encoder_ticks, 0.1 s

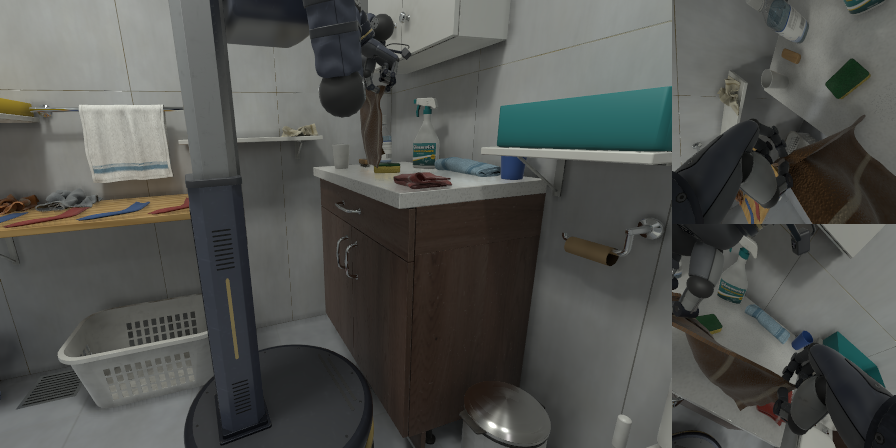R joints 10 -6 -56 128 -30 -115 43, 353 29 1105, 1 0 -100, 100 -8 1, 0, tips 18 35 107, 20 50 107, 7 45 62, -10 43 56, -22 42 51. L joints 91 42 -109 115 92 -102 135, 364 210 1106, -53 -17 -83, -24 -91 34, 0, tips 17 -39 107, 21 -54 107, 7 -45 62, -10 -43 56, -22 -42 51. Torso joints 901. Base. Camera -162 -812 1000, 38 89 -26, 91 -41 -3
2164,1979,1408,3499,1701,738,2537,0,18,35,107,20,50,107,7,45,62,-10,43,56,-22,42,51,3088,2529,811,3359,3096,890,3585,0,17,-39,107,21,-54,107,7,-45,62,-10,-43,56,-22,-42,51,901,0,0,2048

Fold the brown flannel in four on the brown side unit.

2164,1979,1408,3499,1702,738,2537,0,18,46,101,21,41,102,7,45,63,-11,43,56,-21,41,51,3088,2529,811,3358,3096,890,3585,1,19,-48,100,21,-46,103,7,-45,63,-10,-42,56,-22,-42,51,901,0,0,2048
